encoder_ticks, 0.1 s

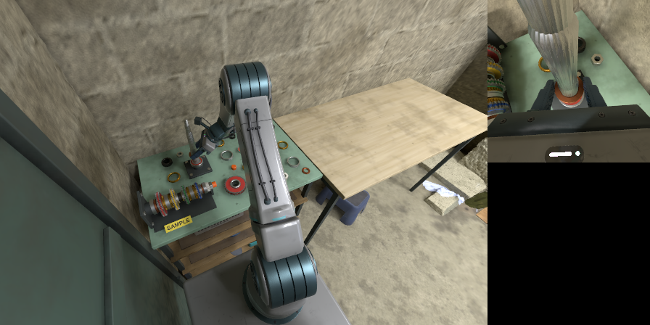R joints 10 46 0 98 68 49 50, 647 54 104, 27 66 -70, 92 -39 -1, 47. Torso joints 519. Camera -5 117 747, 60 -28 -75, -42 -91 0
2161,2574,2046,3165,2819,2603,2612,47,519

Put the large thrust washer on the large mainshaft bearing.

2173,2619,2061,3163,2847,2578,2564,37,519
